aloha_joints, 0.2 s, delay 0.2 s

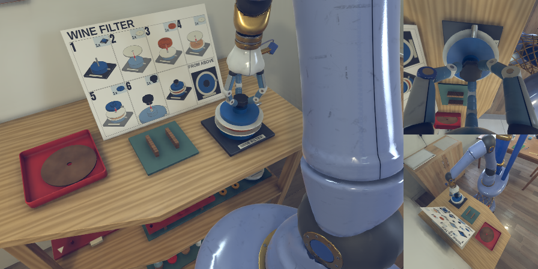R joints 2 21 -34 110 14 53 172, 419 -212 120, 0 0 -100, -82 57 0, 34, tips 0 -25 145, 24 9 145, -19 14 145. Torso joints 452. Base. Camera 64 228 526, 54 -46 -70, -65 -76 0
[0.039, 0.367, -0.591, 1.918, 0.248, 0.928, 2.999, 0.24, 0.000, -0.025, 0.145, 0.024, 0.009, 0.145, -0.019, 0.014, 0.145, 0.452, 0.000, 0.000, 0.000]

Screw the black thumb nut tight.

[0.043, 0.357, -0.591, 1.918, 0.251, 0.934, 2.993, 0.23, 0.000, -0.027, 0.145, 0.024, 0.009, 0.146, -0.020, 0.015, 0.146, 0.452, 0.000, 0.000, 0.000]
